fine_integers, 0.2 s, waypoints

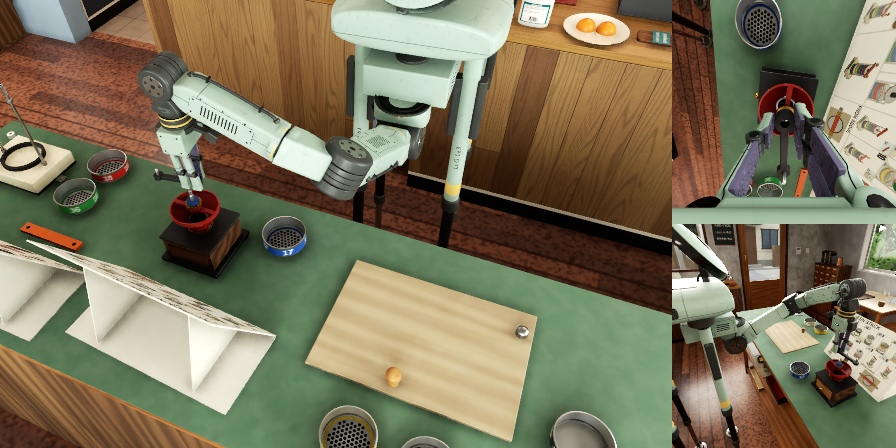R 572 -366 1038, -1 1 -100, 100 6 -1, 24. Base. Camera 1274 217 1812, -63 -24 -74, -33 94 -2
57206,-36619,103774,-21410,-22809,23,2402,0,0,0

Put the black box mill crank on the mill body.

57493,-38623,102775,-22714,-21791,-12,1170,-17,6,1
